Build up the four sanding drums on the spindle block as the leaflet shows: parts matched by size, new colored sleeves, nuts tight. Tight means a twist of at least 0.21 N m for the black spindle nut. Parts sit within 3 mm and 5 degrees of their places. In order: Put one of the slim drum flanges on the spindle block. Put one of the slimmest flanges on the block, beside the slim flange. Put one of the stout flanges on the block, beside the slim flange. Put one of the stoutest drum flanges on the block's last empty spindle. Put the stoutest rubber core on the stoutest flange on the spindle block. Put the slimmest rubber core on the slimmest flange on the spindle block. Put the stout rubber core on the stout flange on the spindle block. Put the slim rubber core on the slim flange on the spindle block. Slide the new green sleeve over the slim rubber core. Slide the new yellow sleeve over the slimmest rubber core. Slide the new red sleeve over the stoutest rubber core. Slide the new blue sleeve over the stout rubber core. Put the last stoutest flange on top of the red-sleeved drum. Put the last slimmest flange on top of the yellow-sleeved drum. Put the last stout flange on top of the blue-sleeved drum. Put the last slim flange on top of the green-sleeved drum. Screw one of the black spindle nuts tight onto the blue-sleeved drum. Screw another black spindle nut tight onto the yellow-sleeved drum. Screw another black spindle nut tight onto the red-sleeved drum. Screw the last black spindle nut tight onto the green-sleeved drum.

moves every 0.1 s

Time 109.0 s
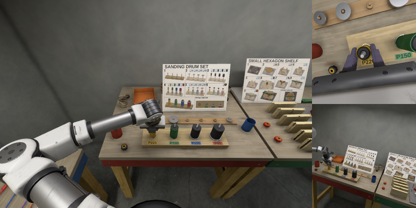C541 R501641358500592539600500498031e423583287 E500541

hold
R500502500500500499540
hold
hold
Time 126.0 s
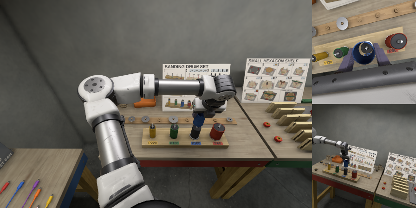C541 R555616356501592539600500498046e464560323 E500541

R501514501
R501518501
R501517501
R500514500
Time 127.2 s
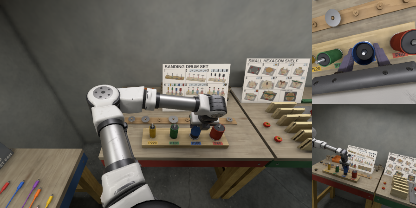C541 R556637356501592539600500498046e465570325 E500541

R500517500
R500508500
hold
hold
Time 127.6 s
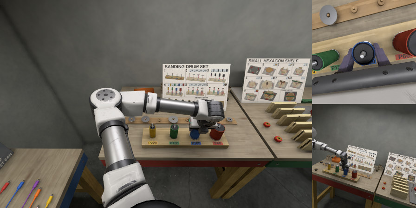C541 R556642356501592539600500498046e466572326 E500541

hold
R500502500
R500504500
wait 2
R500502501500500500529
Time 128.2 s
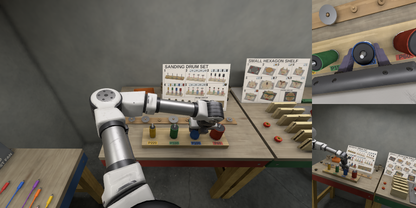C541 R556642356501592539600500498046e466573326 E500541

hold
hold
hold
hold
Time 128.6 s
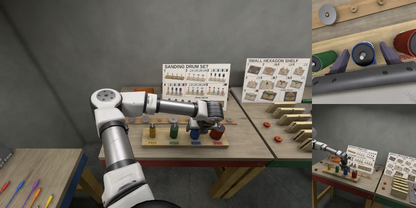C541 R556643356501592539600500498075e466573326 E500541

hold
R500498500
R500491500
R499482501
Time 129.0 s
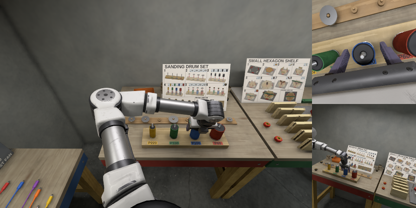C541 R556641356501592539600500498075e466572326 E500541

R495469506499500500500
R489461513
R481464525498500500500
R473474535497500500500
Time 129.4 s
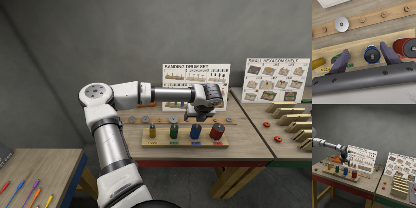C541 R550627363501593537600500498075e462566323 E500541

R468488543496500500500
R466500545496500500500
R467513543496500500500
R470523539496500499500
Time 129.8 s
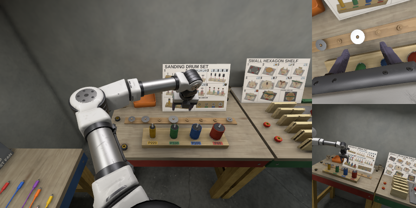C541 R538628381501595532600500498075e457568321 E500541

R477534531
R484541522499499500500
R492537511
R497526505500500500500
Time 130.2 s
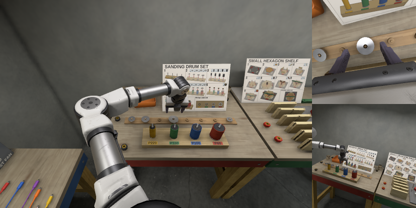C541 R532643388500596529600500498075e456576321 E500541

R499513501
R500505500
hold
hold
hold
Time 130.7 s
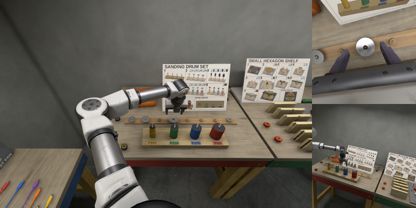C541 R532645389501596530600500498075e456578321 E500541

R500506500
R500514500
R500524500
R500528500
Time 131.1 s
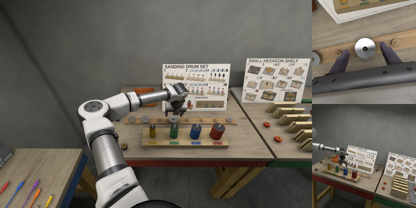C541 R532651389501596529600500498075e456580321 E500541

R500526500
R500518500
R500509500
hold
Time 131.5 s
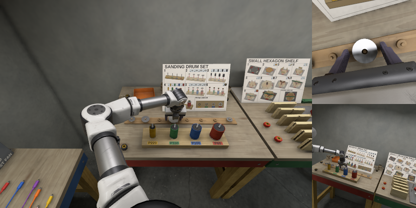C541 R532658388501596529600500498075e457585322 E500541

R500500500
hold
hold
R500500500500500500460
R500500500500500500460
R500500500500500500460
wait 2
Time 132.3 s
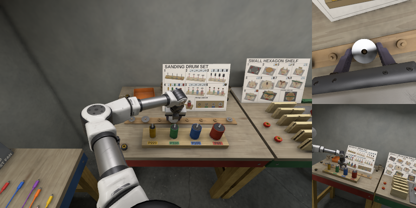C541 R532658389501596530600500498060e457585322 E500541

R500500500500500500460
R500500500500500500490
R500500500500500500490
R500495500500500500490
R501486499
R504473497
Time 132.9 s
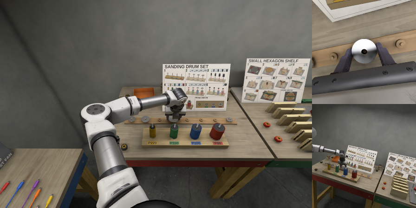C541 R532657388501596530600500498058e456583322 E500541

R510461494
R518455489
R529457481
R538465475e519483509
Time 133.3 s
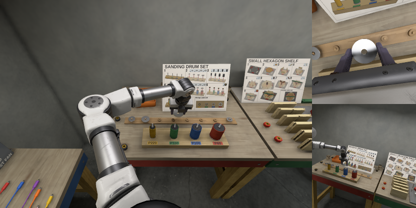C541 R539640384501595530600500498058e459575323 E500541

R545474472e525489512
R548482470
R549485470
R549486469
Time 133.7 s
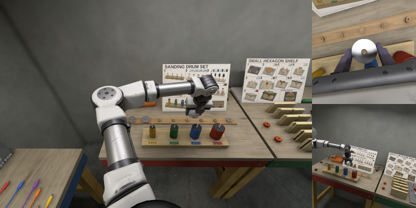C541 R557631372501595530600500498058e469571327 E500541

R550486469
R548487469
R547487471
R538493476
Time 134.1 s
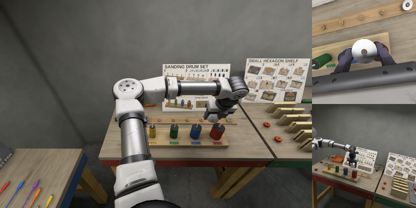C541 R576625359501596530600500498058e485567331 E500541

R525503485
R512509493
R504507497500500500500
R501502499
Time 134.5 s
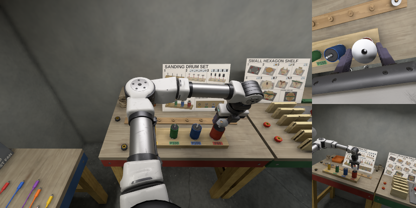C541 R583627355501596530600500498058e491567332 E500541

hold
hold
R500506500
R501511500
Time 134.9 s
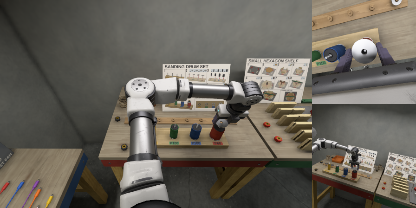C541 R583628355501596529600500498058e492568332 E500541

R501515500
R501515500
R500514500
R500512500
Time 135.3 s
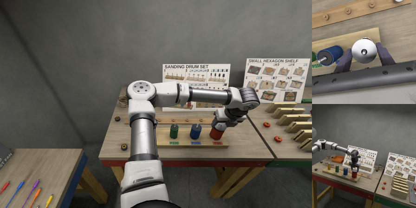C541 R583634355501596529600500498058e492571333 E500541

R500508500
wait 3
R500500500500500500515
hold
hold
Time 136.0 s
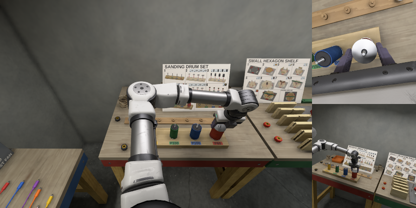C541 R583636355501595530600500498058e492571333 E500541

hold
hold
hold
R500496501
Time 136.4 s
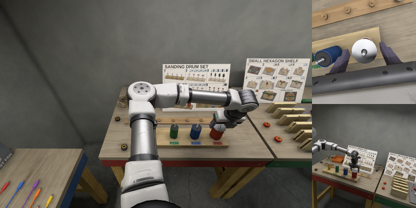C541 R583636355501595530600500498073e492571333 E500541

R501489501
R507481507
R516478516
R527483526
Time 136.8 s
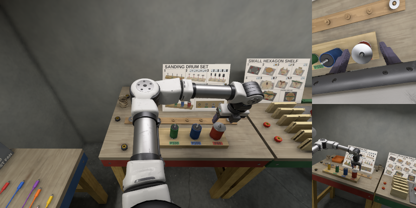C541 R587629359501596530600500498073e495569333 E500541

R535494534
R539504538
R539509539
R539510539
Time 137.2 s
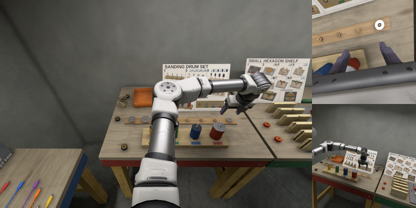C541 R603630373500596529600501498073e512571333 E500541

R539512538
R535520534
R528530527501500499500
R517534518
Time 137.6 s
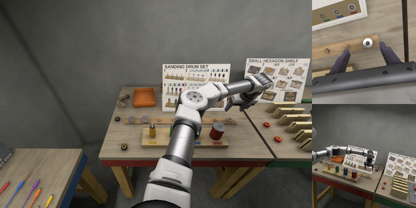C541 R615639385500596529600501498073e532577329 E500541

R509529509
R503518504
R501509501
hold
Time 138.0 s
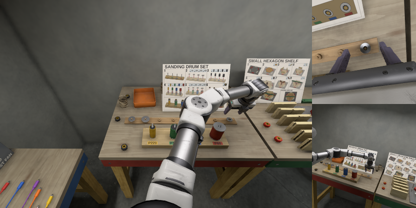C541 R617645387500596530600500498073e536582327 E500541

hold
hold
R499506499500500500477
R499514499
R499524498
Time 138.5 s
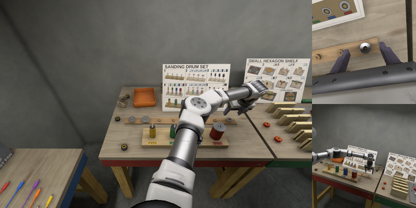C541 R617648387500595530600500498065e536583328 E500541

R500528498
R500525499
R500518500
R500509500
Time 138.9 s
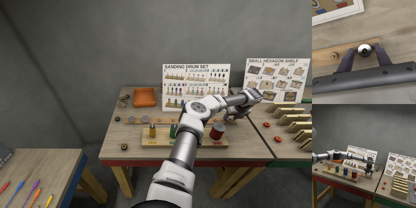C541 R616656386500595530600500498050e536588327 E500541

hold
R500500500
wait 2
R500500500500500500460
R500500500500500500460
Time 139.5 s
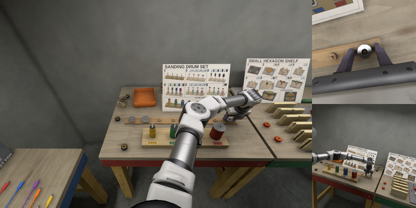C541 R616658386501595530600500498048e536588327 E500541

R500500500500500500460
R500500500500500500460
hold
hold
R500495500
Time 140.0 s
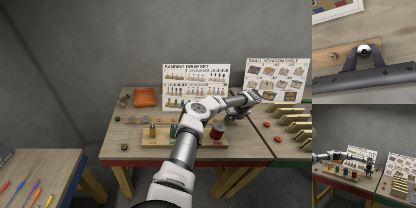C541 R616658386500595530600500498033e536588327 E500541

R500487500
R498473499
R494458498
R485451496
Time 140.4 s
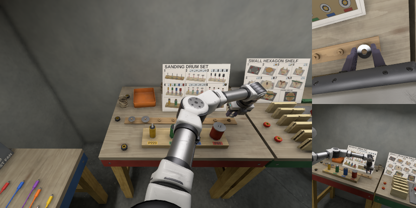C541 R616648386501595530600500498033e534583328 E500541

R473452493
R460463489
R450475487
R444486485
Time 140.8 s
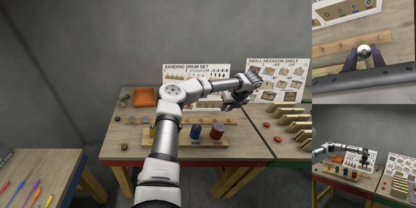C541 R599632382501595530600499498033e516573333 E500541

R441493484499500501500e436494502
R440495483
R441497483
R441497483
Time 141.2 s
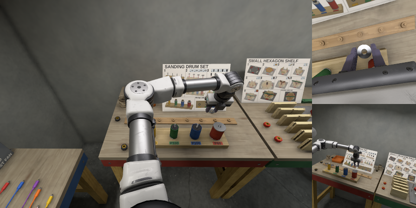C541 R578630376501595530600500498033e490570333 E500541

R441497484
R441496484
R441496484
R441496483
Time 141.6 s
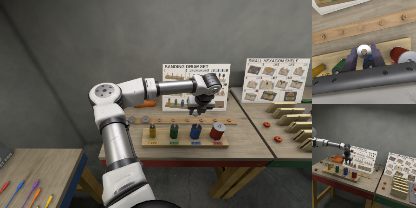C541 R552628370501595530600500498033e467568326 E500541

R441496483
R441496484
R441497484
R442497484
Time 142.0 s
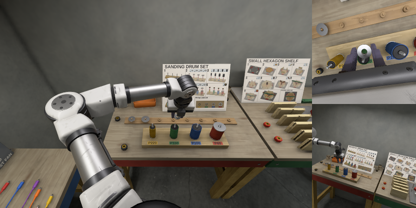C541 R528626364501595530600500498033e446567313 E500541

R442496484
R443496484e460505455
R445496484
R456501487
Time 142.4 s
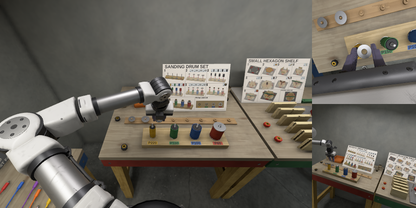C541 R508624358501595530600499498033e429568295 E500541

R471509492
R487512497
hold
R499502500
